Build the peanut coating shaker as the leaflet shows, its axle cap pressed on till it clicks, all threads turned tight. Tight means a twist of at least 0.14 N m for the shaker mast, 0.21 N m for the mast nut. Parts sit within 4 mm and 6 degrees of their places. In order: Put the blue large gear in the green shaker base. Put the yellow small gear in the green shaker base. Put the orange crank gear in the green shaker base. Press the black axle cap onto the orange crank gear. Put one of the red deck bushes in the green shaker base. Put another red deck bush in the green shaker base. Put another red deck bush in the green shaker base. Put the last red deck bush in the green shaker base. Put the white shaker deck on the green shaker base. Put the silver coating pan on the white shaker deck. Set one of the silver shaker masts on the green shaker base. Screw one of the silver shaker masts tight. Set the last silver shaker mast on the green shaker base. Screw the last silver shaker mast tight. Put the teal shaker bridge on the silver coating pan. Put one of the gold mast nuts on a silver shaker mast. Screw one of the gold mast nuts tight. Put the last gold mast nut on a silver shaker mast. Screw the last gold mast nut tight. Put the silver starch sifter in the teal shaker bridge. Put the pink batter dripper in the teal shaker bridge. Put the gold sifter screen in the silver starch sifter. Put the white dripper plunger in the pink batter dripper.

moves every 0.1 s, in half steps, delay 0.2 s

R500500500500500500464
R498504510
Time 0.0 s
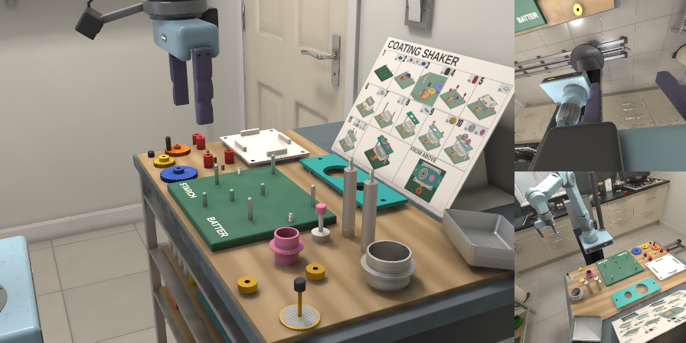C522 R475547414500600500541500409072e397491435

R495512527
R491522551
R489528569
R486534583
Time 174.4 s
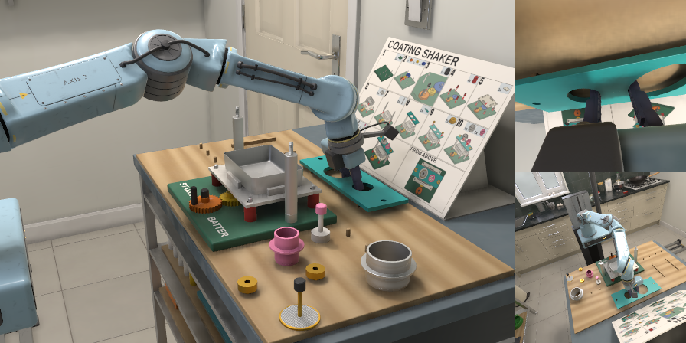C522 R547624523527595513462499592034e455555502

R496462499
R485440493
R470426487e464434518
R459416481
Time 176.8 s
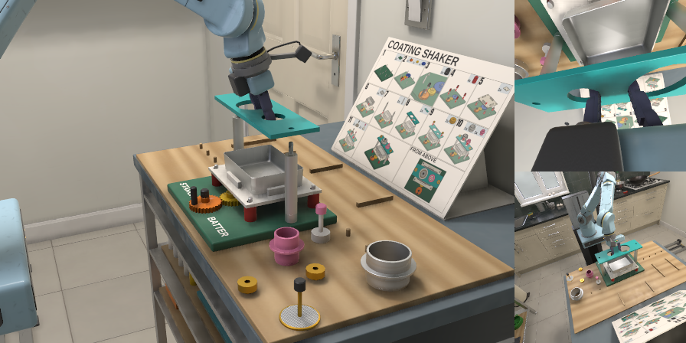C522 R502582504527595512461499592034e414500503

R500514500
R500516500500500500500
R499516501
R499518501
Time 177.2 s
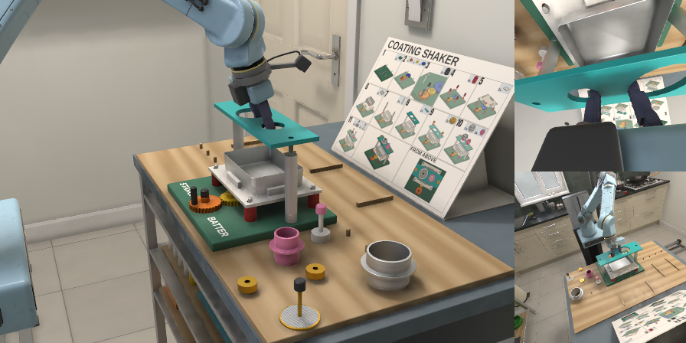C522 R502586505527595513461498592034e415501503

R500516497
R499514499
R500512500
hold
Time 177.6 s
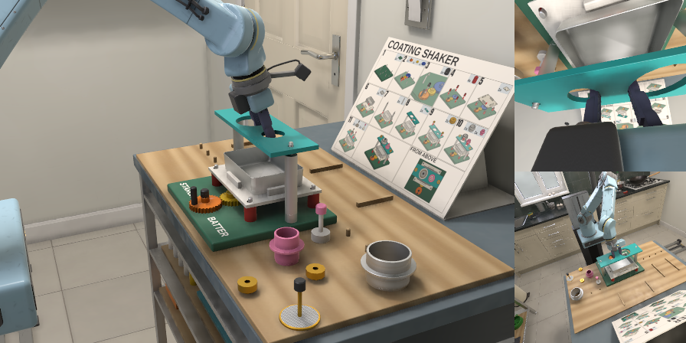C522 R501590505527595513461499592034e416503504

R500502500
hold
hold
R500504500500500500512
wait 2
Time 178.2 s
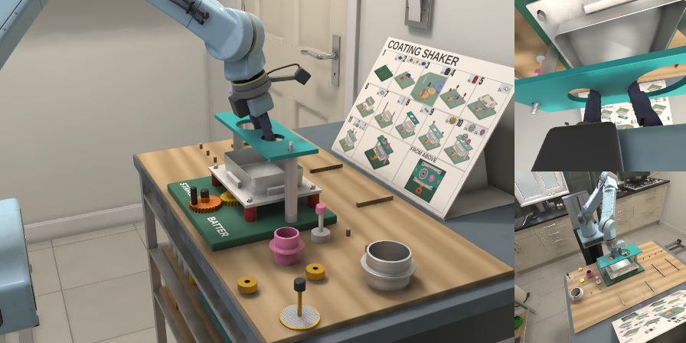C522 R501592505527595513461499592034e417503505

hold
R500496500
R503492497
R501482496
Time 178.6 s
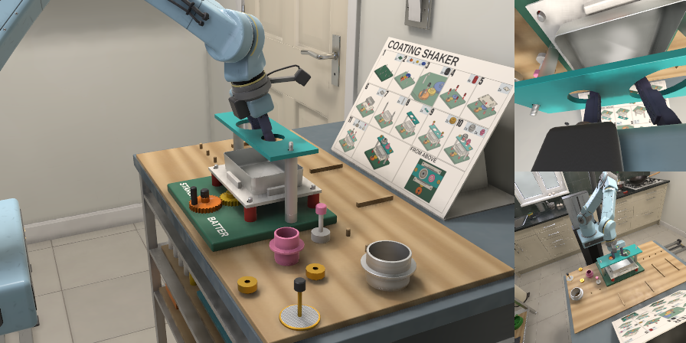C522 R501592505527595513461499592046e417503505

R501468496500498500500
R506460489499486501500
R513462470499466504500
R525470451496446507500
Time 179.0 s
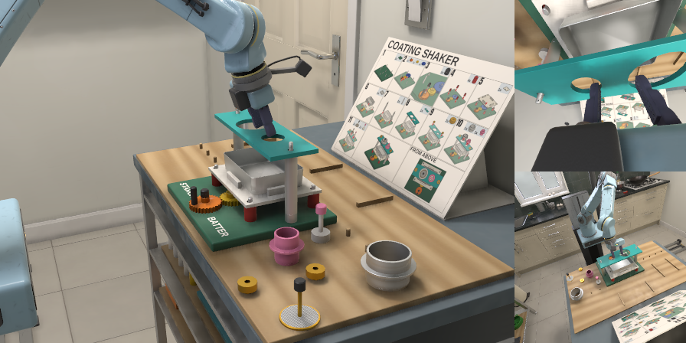C522 R502587504527595513459499591046e416502503

R531480434494426508500
R532490430491412508500
R532498427490408507500
R531506425489404506500
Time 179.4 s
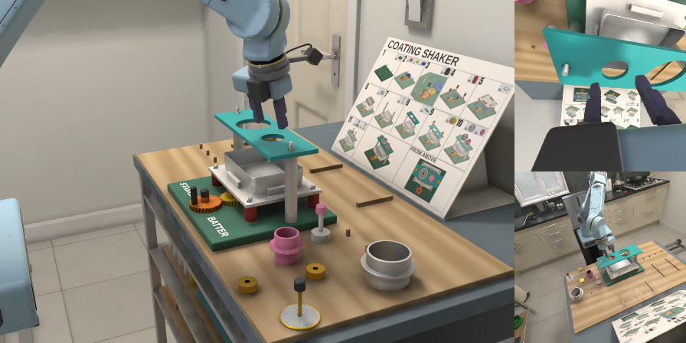C522 R507581493515597520423499564046e425496490

R528514425489402503500
R524520424489402503500
R519528422489400500500
R516540422489400497500
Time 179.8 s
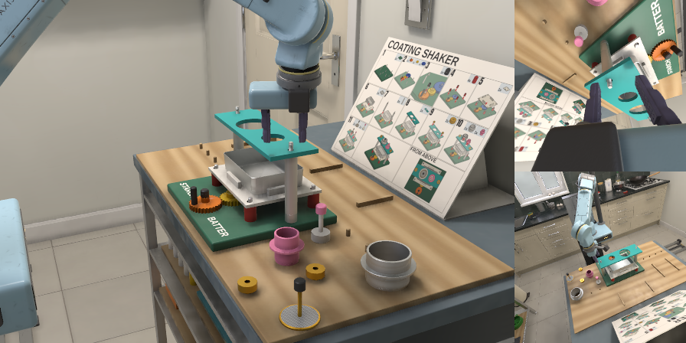C522 R513582477499599516400500496046e439498475

R514552422490400493500
R512566424492404491500
R506576432493418493500
R504584443496434493500
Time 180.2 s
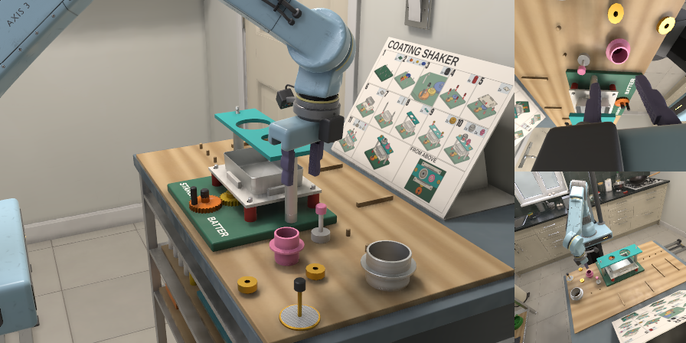C522 R517592460495600506429500429046e448502464

R502590459497452494500
R502582476499470496500
R499570487497484497500
R499546493499494499500
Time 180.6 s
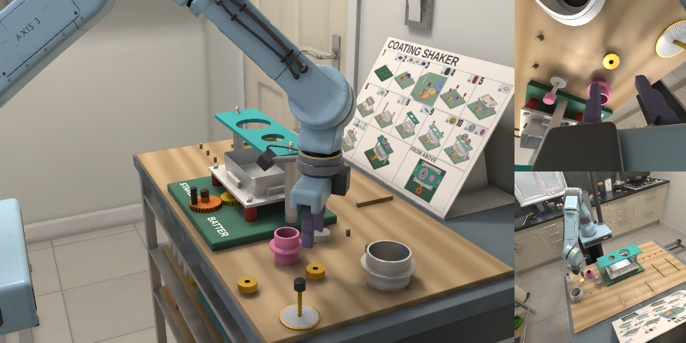C522 R518610449498600501467501406046e455508455

R499522499
R500506500
hold
hold
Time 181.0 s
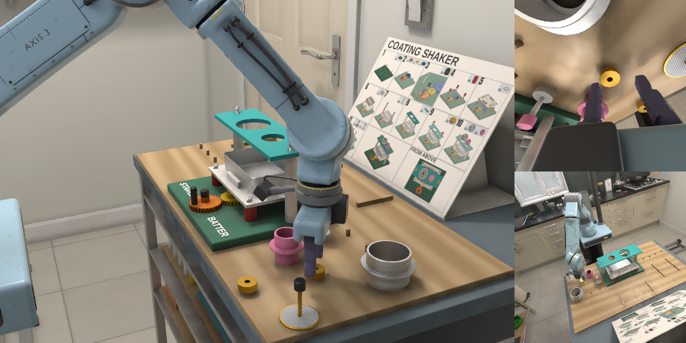C522 R518619448499600501472500404046e459513454

R503504503501500499496
R504510504
R503518503500500497500
R501522501
R499520499500500500500
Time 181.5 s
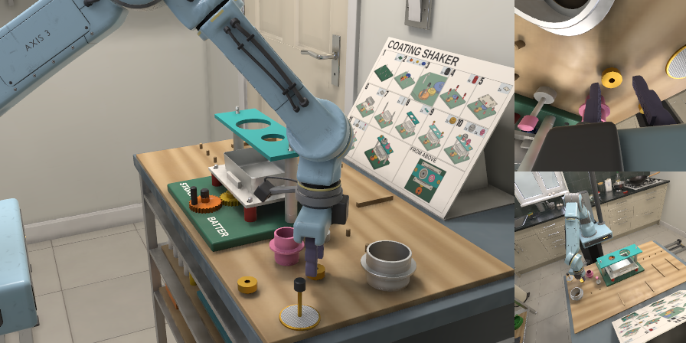C522 R518620448499600501472501404042e460513454

R499518496
hold
hold
R500500500
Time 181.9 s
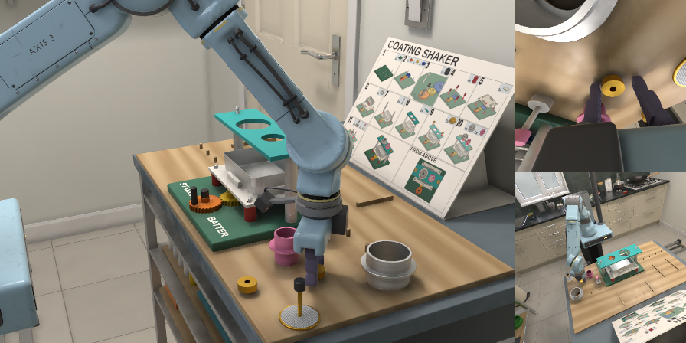C522 R518624448500600501472501404042e461516454

hold
R500500500500500500460
R500500500500500500460
R500500500500500500460
hold
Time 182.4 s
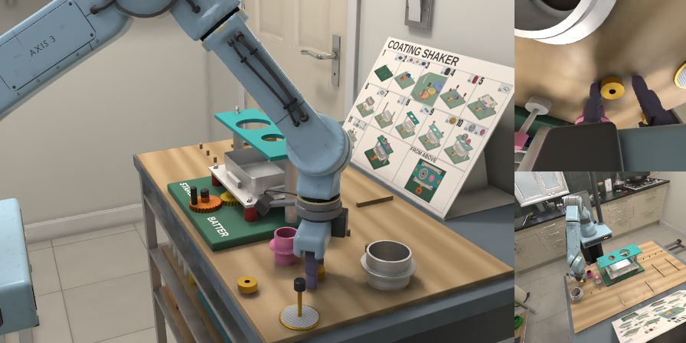C522 R518624448500600501472501404041e461516454

hold
hold
R500496500
R500480500
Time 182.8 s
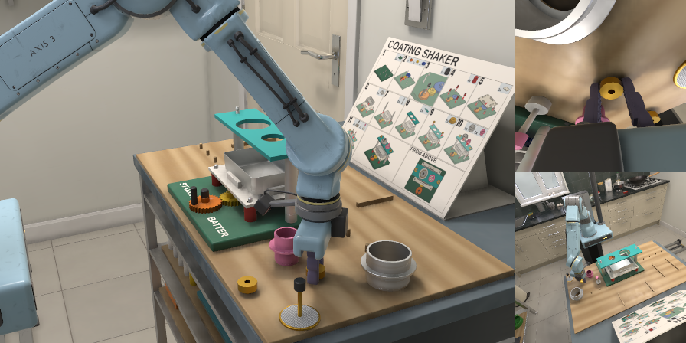C522 R518624448500600501472501404028e461516454

R500458500500498500500
R497432506500492500500
R494416514500486500500
R488406525500472500500
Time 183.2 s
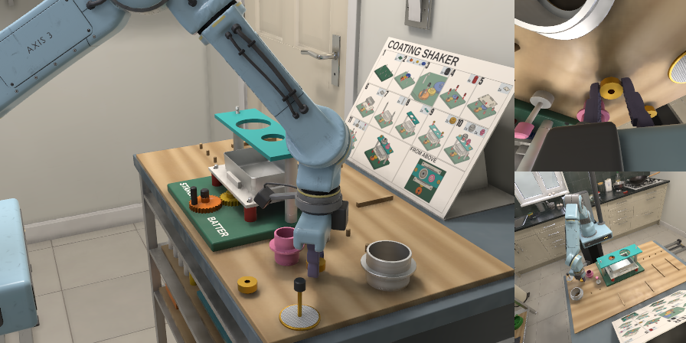C522 R518620448500600501473501404028e460513454

R483406537500458500500
R475410549500442500500
R471416562500428500500
R467428572500414500500
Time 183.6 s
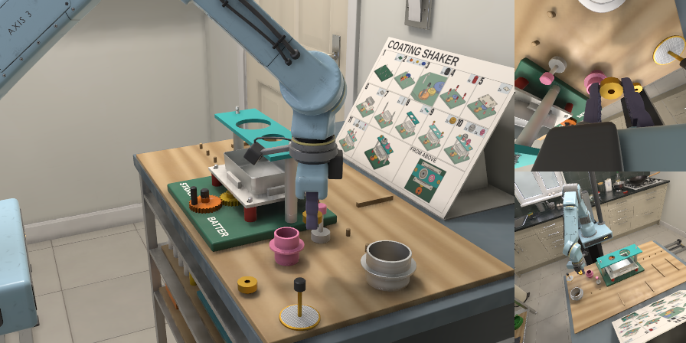C522 R516601453501600501492501400028e450502454

R462438579500406500500
R461450580500402500500
R462460579500400500500
R464468577500396500500e476484510
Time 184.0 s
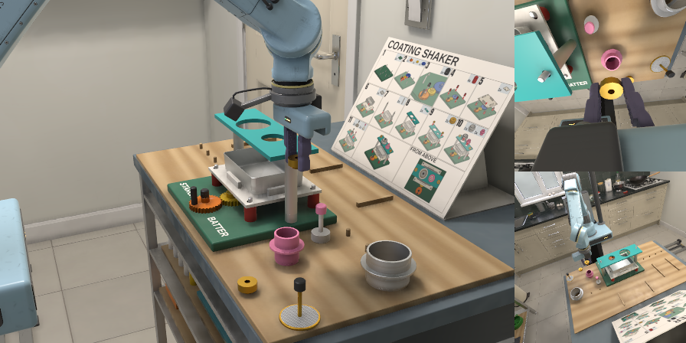C522 R508585468501600501552501415028e440492454

R465472579500396500500
R468480579500396500500
R471484579500396500500
R472488577500396500500
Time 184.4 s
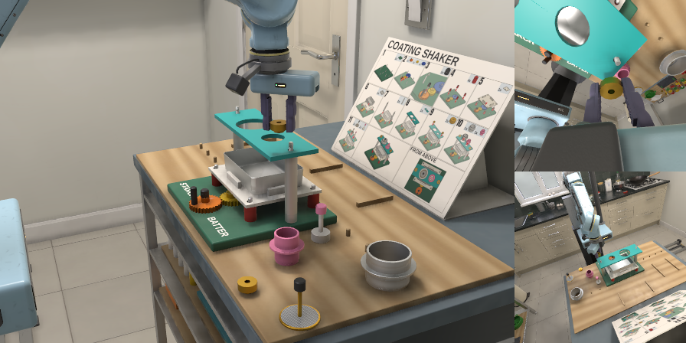C522 R500577485500600501597500475028e435489456

R475492577501398499500
R478496578503398500500
R479500579500398500500
R482504585500396500500
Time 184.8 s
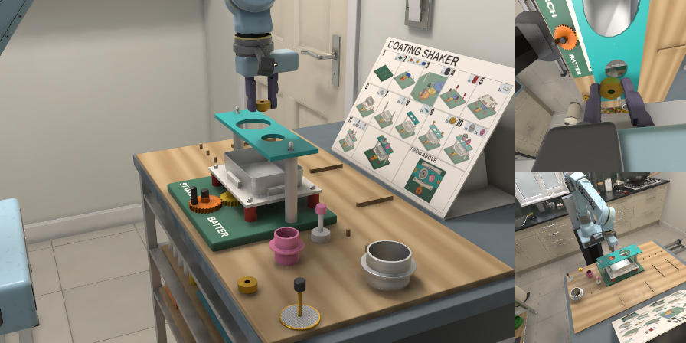C522 R494574502501600501586499551028e435489458

R482508585500400500500
R482512585500400500500
R483514583500404500500
R488516568500422500500
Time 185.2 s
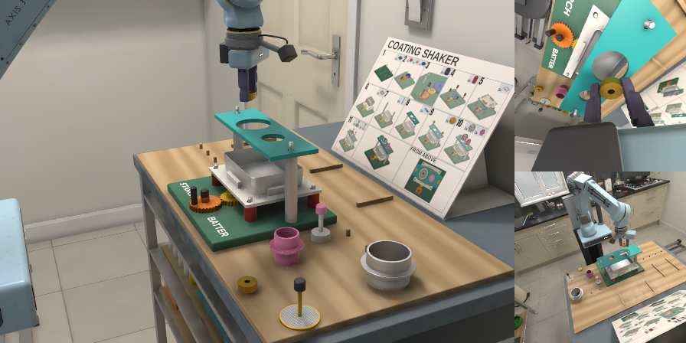C522 R490575520500600501527499596028e439494463

R491516551501442499500
R494510528501468499500
hold
hold
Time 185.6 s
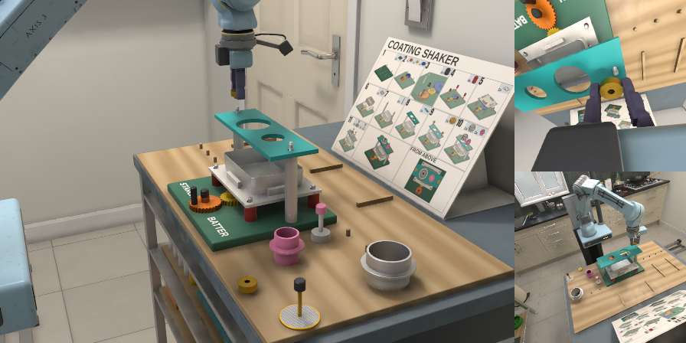C522 R487578534500600501468499595028e444501470

hold
hold
R500510503500498500500
R500522503
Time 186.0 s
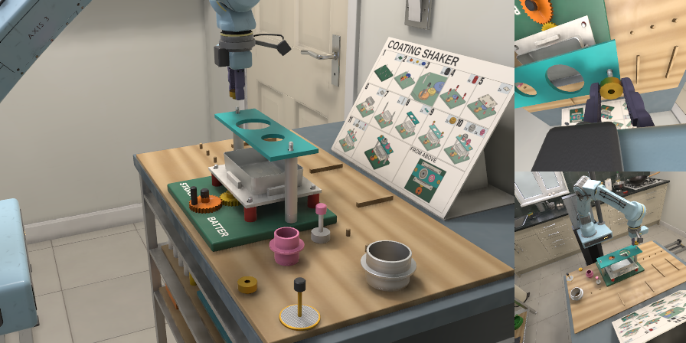C522 R487578536500600501464499593028e444502471

R500524503
R500518500
R500518500
R500520500
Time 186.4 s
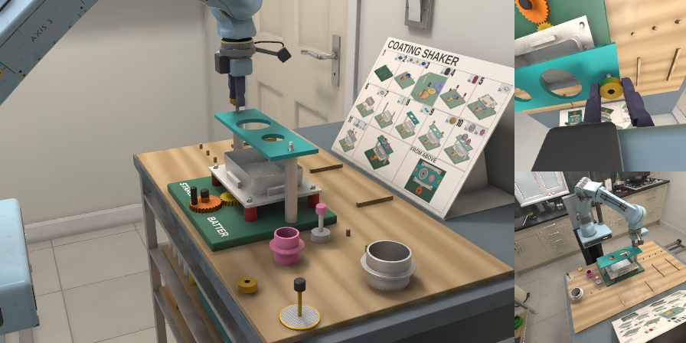C522 R487582536500600501463499593028e446503472

R500514500
hold
hold
R494504500500544500500
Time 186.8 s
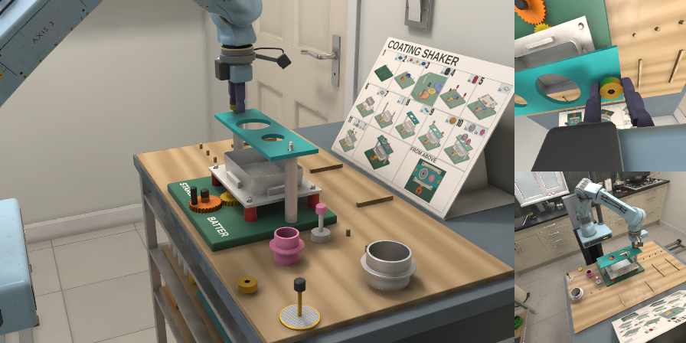C522 R487585536500600501463499593028e447504472

R490504498500588500500
R487502501500604500500
R486502503500604500500
R486502505500606500500
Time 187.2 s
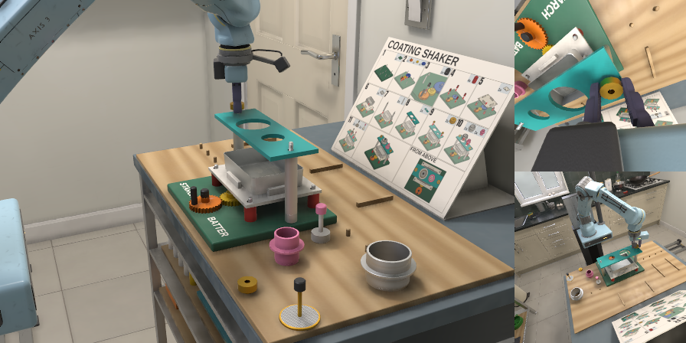C522 R485585536500600501503499600028e444503474

R489502508500610500500
R490502510500610500500
R491502511500610500500
R494502514500610500500
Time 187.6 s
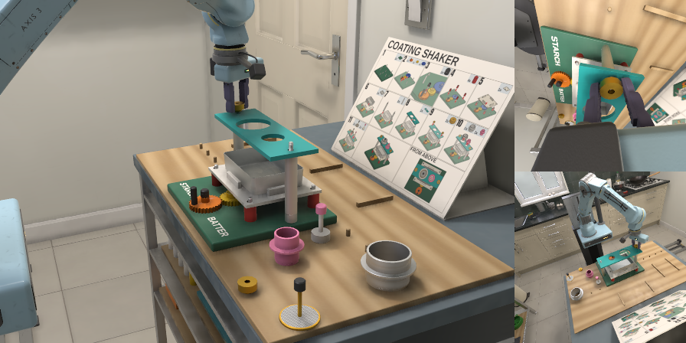C522 R483585537500600501574499567028e439500478

R496500516500610500500
R498500516500612500500
R501500516500612500500
R504500516500616500500
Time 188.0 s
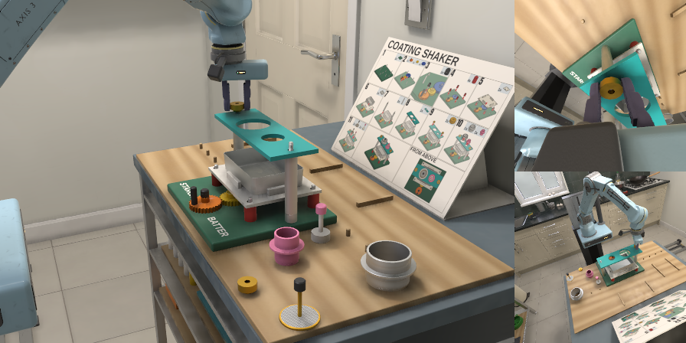C522 R482585540500600500600500492028e434499484

R507500513501616499500
R508500511501616499500
R510498510500616500500
R511498509500614500500
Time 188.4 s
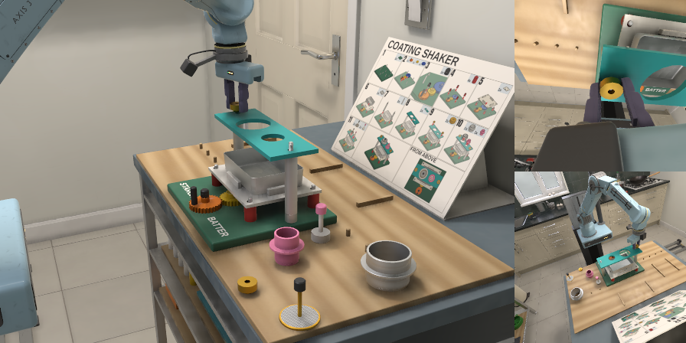C522 R483586542500600501559501419028e430501491

R513498504501616499500
R513498502503616500500
R510498499503616500500
R509498497501614499500
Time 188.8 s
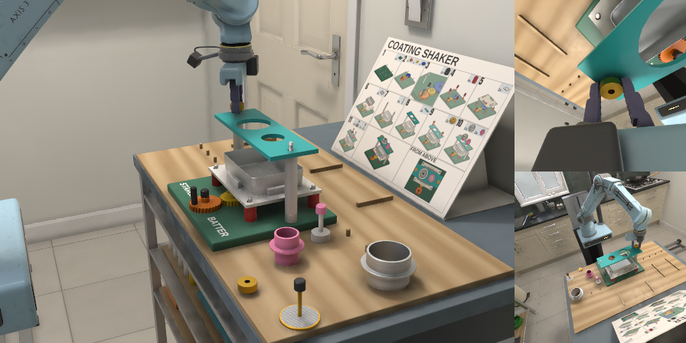C522 R486586543500600500476500403028e427503497

R509498494500616500500
R504498493503614500500
R503496492503616500500
R499496490501618499500
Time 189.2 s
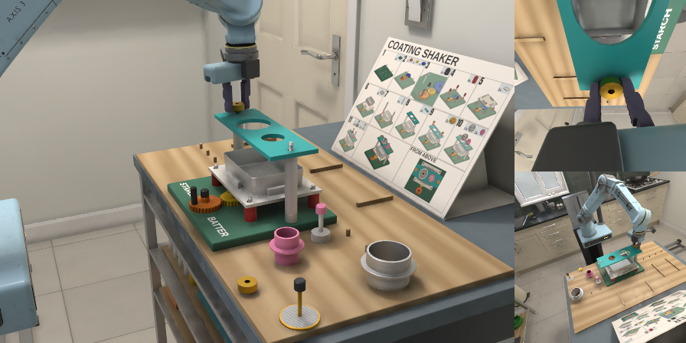C522 R489586541500600500411500454028e424506503

R496496490501616499500e468512534
R493496493503616500500
R490496493501614499500
R487496496501614499500
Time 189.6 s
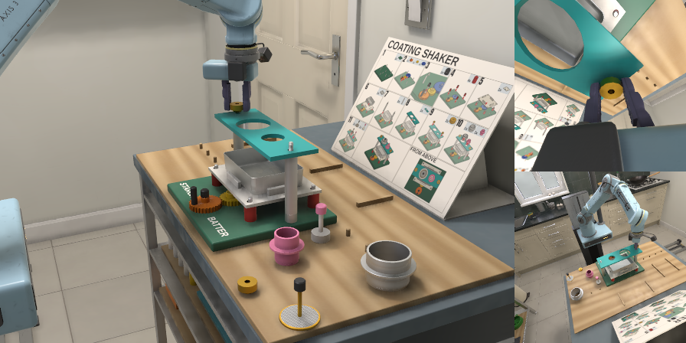C522 R489586538500600500408500538028e418508509

R484494498501614499500
R484494501501598499500
R490494504503552500500
hold
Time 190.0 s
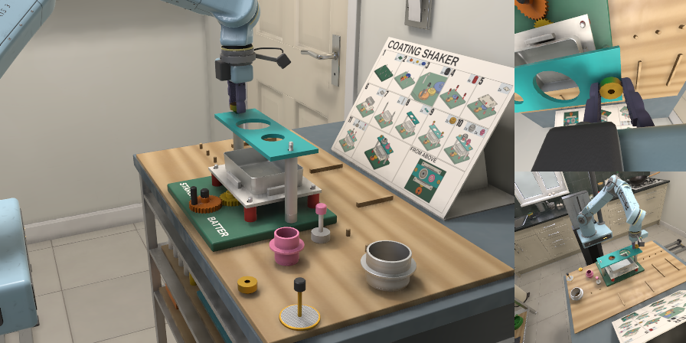C522 R487586535500600500468500595028e412512516

hold
R497494506503500500511
hold
hold
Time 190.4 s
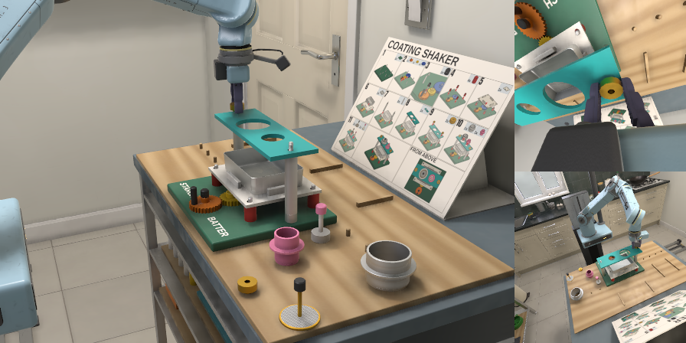C522 R487586535500600500482500598028e410514518

R496498507
R497498506500494500500
R503498506500458500500
R510496504500414503500
